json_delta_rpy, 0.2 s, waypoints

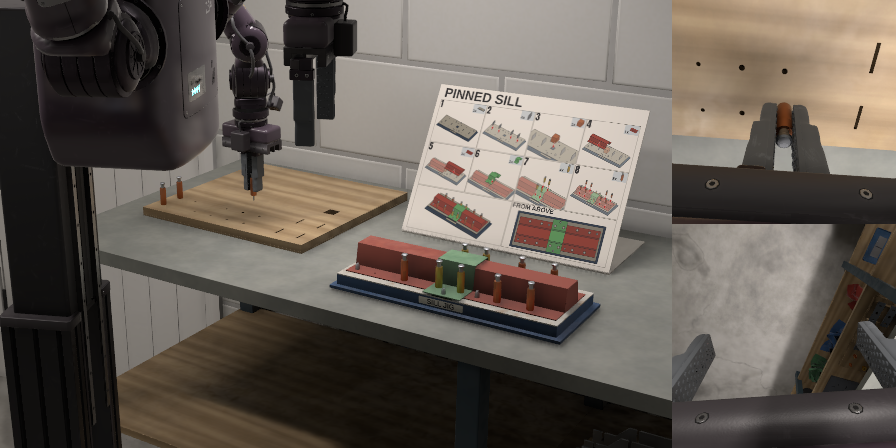R 349 -272 434, 0 0 -100, 0 100 0, 110. L 57 549 90, 0 0 -100, 91 -41 0, 11. Base. Camera 593 -1474 746, -17 93 -33, 98 18 -1

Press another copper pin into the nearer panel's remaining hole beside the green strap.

{"right": {"position": {"x": 0.1, "y": 0.2, "z": 0.1}, "rotation": {"roll": 0.1, "pitch": 0.0, "yaw": 0.0}}, "left": {"position": {"x": 47.1, "y": -27.9, "z": 0.3}, "rotation": {"roll": 0.0, "pitch": 0.1, "yaw": 0.5}, "grip": 0.00}, "base": {"forward": 0.0, "left": -0.1, "turn_left": 0.0}}
